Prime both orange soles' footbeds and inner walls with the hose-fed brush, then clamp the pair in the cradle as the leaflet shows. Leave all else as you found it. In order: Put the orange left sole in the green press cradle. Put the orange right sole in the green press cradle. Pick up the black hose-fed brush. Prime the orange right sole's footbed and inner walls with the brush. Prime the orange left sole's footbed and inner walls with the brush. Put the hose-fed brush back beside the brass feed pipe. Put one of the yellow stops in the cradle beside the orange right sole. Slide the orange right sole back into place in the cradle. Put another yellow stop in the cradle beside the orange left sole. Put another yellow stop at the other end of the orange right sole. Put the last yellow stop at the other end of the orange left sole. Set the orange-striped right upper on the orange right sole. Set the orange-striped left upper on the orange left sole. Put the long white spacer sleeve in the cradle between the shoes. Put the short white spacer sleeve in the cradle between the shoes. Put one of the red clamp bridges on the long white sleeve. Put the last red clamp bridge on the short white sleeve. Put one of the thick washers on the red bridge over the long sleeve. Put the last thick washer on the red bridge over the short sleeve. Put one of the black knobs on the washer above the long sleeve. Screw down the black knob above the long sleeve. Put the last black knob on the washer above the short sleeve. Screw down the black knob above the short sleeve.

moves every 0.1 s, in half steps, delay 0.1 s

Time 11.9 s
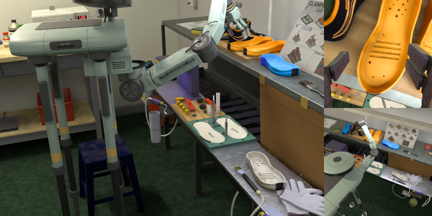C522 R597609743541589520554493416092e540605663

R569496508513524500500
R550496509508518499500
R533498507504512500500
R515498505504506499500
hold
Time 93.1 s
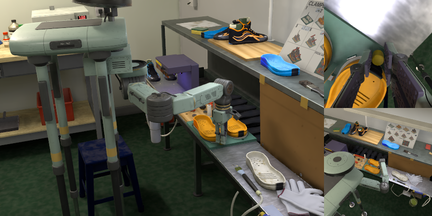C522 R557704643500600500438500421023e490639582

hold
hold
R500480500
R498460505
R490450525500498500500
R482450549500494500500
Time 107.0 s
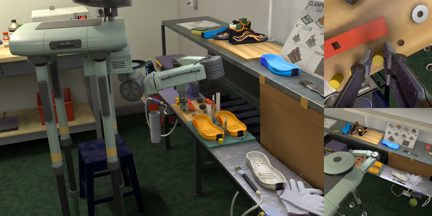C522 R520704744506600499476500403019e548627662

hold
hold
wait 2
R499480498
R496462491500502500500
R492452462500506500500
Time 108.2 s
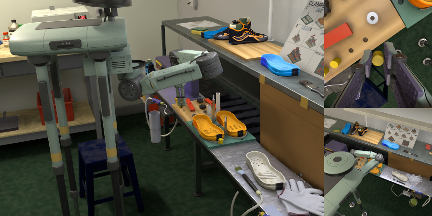C522 R517690725507600499465501406019e543619643

R522476398498518501500
R536482397498518501500
R548490401499516503500
R557498406498516501500
R562500408498516501500e430526415
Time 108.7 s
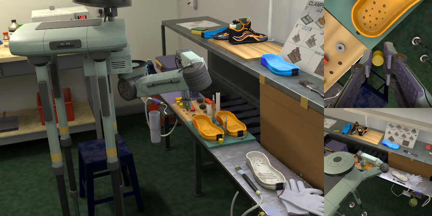C522 R526684696506600497450500414019e524621608

R564500408499516498500e428530422
R561500407499516498500e428526433
R560502409497516499500e435520445
R563502406498516501500
R562500408500516500500
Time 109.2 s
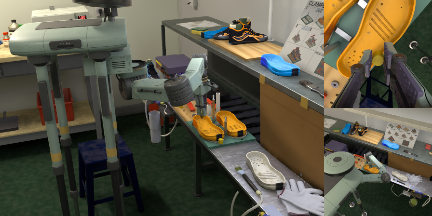C522 R541685674505600496439500421019e508627593

R562500410499516498500
R565502416497518499500
R580510427497518499500
R590516445499518498500
R599524469499516498500
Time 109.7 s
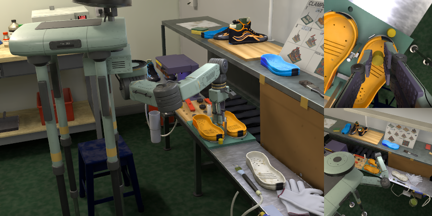C522 R559686653504600496427500431019e498630586

R603528489499516498500e561518531
R593536503499514498500
R577542507499512498500
R545542507
R517536506499502498500
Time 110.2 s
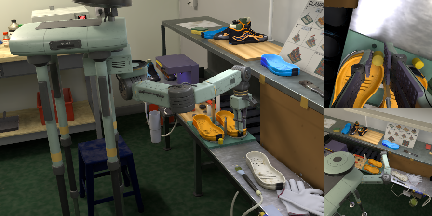C522 R582695650503600495419500441019e512636594

R503522503
hold
hold
R499500503
hold
hold
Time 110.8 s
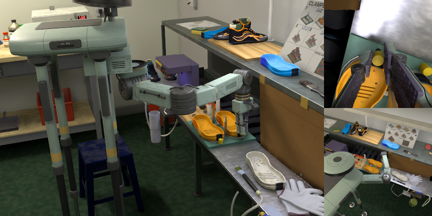C522 R582698651504600495419500441019e512637594

R501500502
hold
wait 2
R500502500
R500508500
R500512500
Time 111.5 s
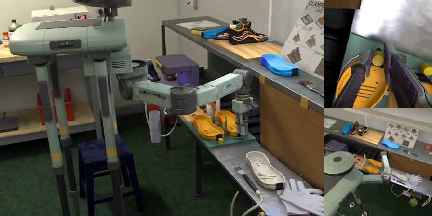C522 R582699651504600495419500441019e513637594

R500512500
R500510500
R500510500
R500512500
R500512500
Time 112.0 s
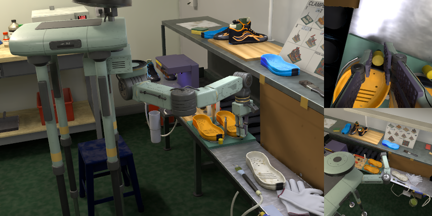C522 R582702651504600495419500441019e513639594

R500512500
R500500500
hold
hold
hold
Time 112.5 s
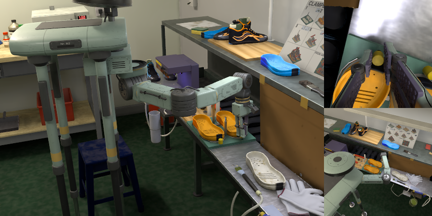C522 R582702651504600495419500441019e513639594

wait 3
R500504500
R500508500
R500514500
R500518500
R500502500
hold
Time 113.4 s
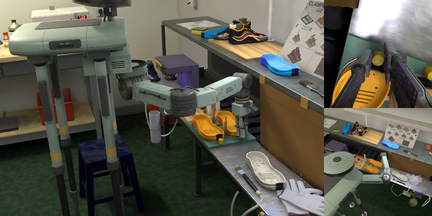C522 R582702651504600495419500441019e513639594

hold
hold
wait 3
R500506500
R499510498
R499514498
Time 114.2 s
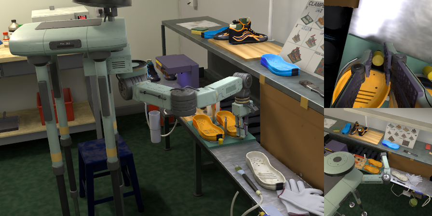C522 R582702651504600495419500441019e513639594

R500502500
hold
hold
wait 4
R501498497
R501496497
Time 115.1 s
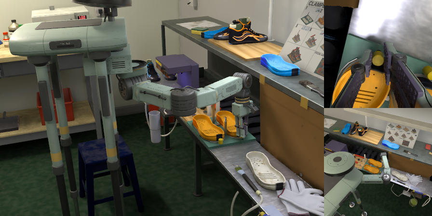C522 R582702651504600495419500441019e513639594

hold
hold
hold
R500504500
R500508500
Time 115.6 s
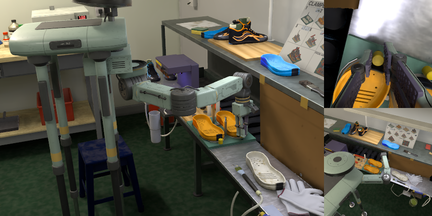C522 R582702651504600495419500441019e512638594

R500510500
R500512500
R500512500
R500508500
R500504500
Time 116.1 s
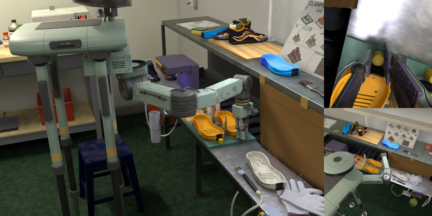C522 R582704651504600495419500441019e513640594

hold
hold
R500502500500500500510
R500502500500500500505
hold
hold
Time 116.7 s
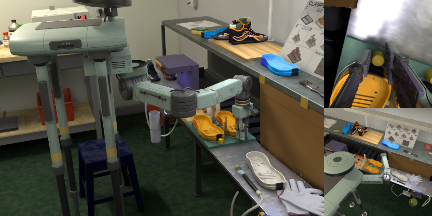C522 R582705651504600495419500441024e513640594

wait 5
R499500498
hold
hold
R500496500
R500480500
R500460500
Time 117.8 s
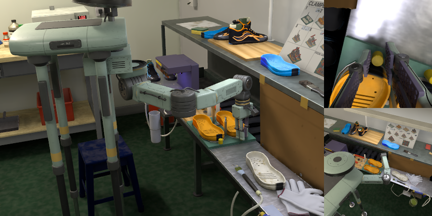C522 R582703650504600495419500441024e512639593

R496440501500498500500
R488430502500492500500
R469432503498480501500
R452440508499470503500
R443452513501464502500
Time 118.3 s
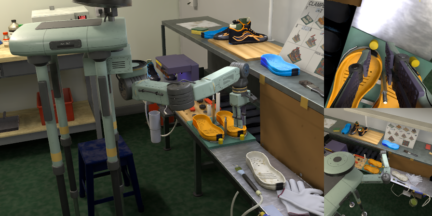C522 R576687651505600494427500431024e508631592

R442460517501462502500
R443468530499460503500
R446476544499460503500
R453488556499460503500e514502508
R456496564500460504500
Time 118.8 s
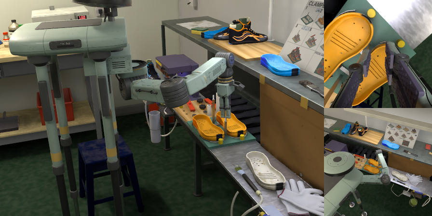C522 R563679659506600495452499412024e504627590

R456500570501460504500
R458500569501460502503
R459500567501462502500
R459502567499460503500
R461502566501460502500
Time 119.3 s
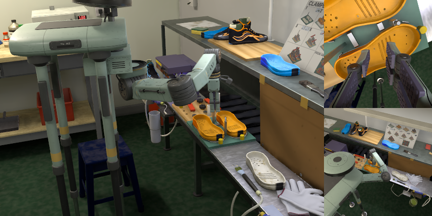C522 R551679678505600497490497401027e514627597

R458500565501460502500
R460500564501462502500
R460500564501462502500
R461500566501462502500e547506546
R460500564499460503500
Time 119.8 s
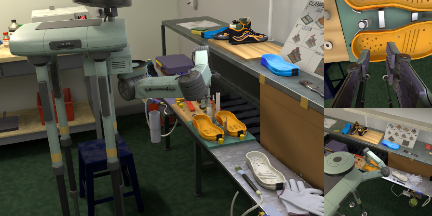C522 R540679695505600498525497403027e525627607

R459500567499460503500
R458500565501462502500
R459500567501462502500
R457500567501460502500
R458502569501460502500
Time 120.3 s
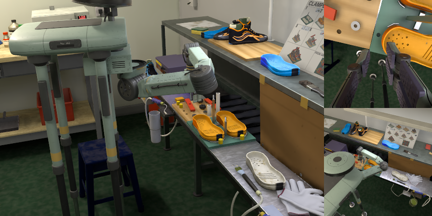C522 R529679713504600499558497419027e537626624

R460502569501462502500
R464506569501462502500
R467512570501462502503
R474522572501460502500e529520583
R482528571501460502500
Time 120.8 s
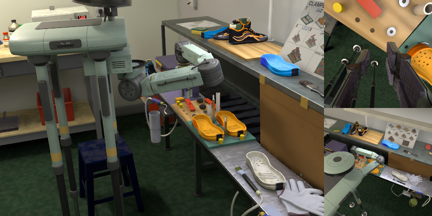C522 R520682731502600500583498444030e545627645

R486534570501460502500
R487536569501462502500
R489538568501462502500
R489538568501462502500
R491534561500466500500
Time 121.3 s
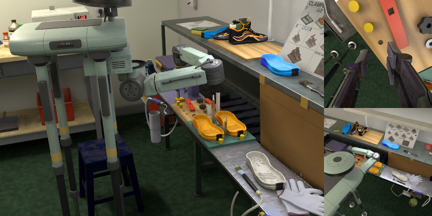C522 R517691749500600500597500477030e549633665

R492530552502470499500
R496526534503480501500
R498524518503490501500
R500516504
hold
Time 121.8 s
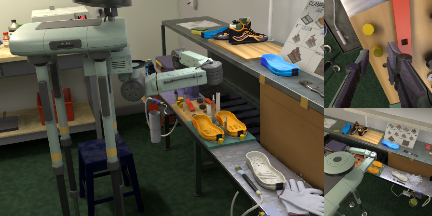C522 R516698757500600500600500492030e549637673

R500500500
R500500500500500500500
R500502500
R500514500
R501526502
R501530502
